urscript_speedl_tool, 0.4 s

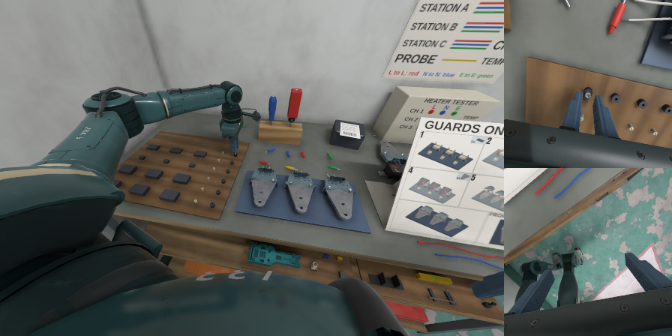R 434 337 36, 0 100 0, 87 0 -49, 110. L -67 395 543, 0 100 1, -22 1 -98, 18. Base. Head 29 43. Camera 447, 0 68 73, 100 0 0

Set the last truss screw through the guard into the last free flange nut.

speedl(in_tool([0.000, 0.000, 0.000, 0.00, 0.00, 0.00]), a=5) # right
rq_move(0) # right
speedl(in_tool([0.002, 0.000, 0.034, 0.00, 0.00, 0.00]), a=5) # left
rq_move(213) # left
set_base([0.000, 0.000, 0.000])
set_head([0.00, 0.00])
